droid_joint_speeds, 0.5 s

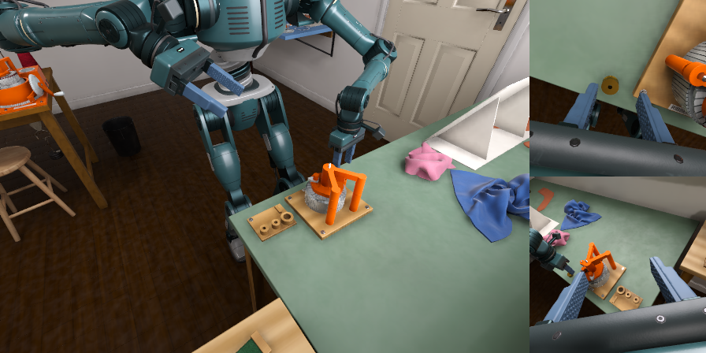R joints 80 92 -75 132 -82 37 -5, 428 -244 368, 61 57 -55, 68 -73 0, 80. L joints 51 32 -76 99 -125 87 73, 416 113 56, 2 0 -100, 15 -99 1, 50. Torso joints 415. Base. Camera 852 -420 570, -66 38 -65, 52 85 -3

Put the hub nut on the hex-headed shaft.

[0.00, 0.00, 0.00, 0.00, 0.00, 0.00, 0.00, 0.28, -0.04, 0.02, -0.01, -0.04, 0.00, -0.04, -0.02, 0.55, 0.000, 0.000, 0.000, 0.000]
